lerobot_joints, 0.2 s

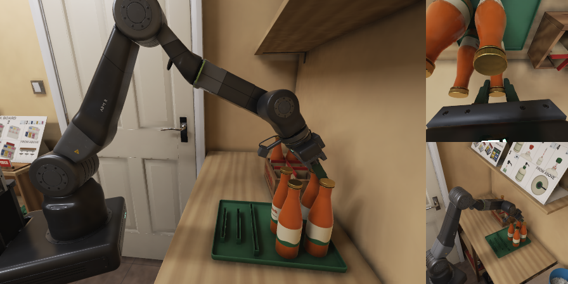R joints 15 41 75 -6 30 10, 695 -251 176, 54 -20 -82, 35 94 0, 30. Torso joints 463. Base. Camera 281 -590 414, 31 90 -29, 94 -33 -1
{"j1.pos": 15.1, "j2.pos": 40.6, "j3.pos": 74.7, "j4.pos": -6.3, "j5.pos": 29.7, "j6.pos": 9.7, "grip.pos": 27, "t1.pos": 462.5, "forward.pos": 0.0, "left.pos": 0.0, "turn_left.pos": 0.0}

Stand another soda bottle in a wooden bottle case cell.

{"j1.pos": 15.1, "j2.pos": 40.1, "j3.pos": 74.4, "j4.pos": -6.4, "j5.pos": 30.6, "j6.pos": 9.6, "grip.pos": 0, "t1.pos": 462.6, "forward.pos": 0.0, "left.pos": 0.0, "turn_left.pos": 0.0}
